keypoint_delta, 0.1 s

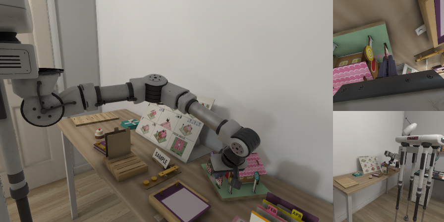R 206 423 625, -10 84 53, -98 0 -19, 2. Base. Camera 1301, 1 29 96, 100 -4 0

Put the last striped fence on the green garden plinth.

R500505500496500499504500501 B500500500
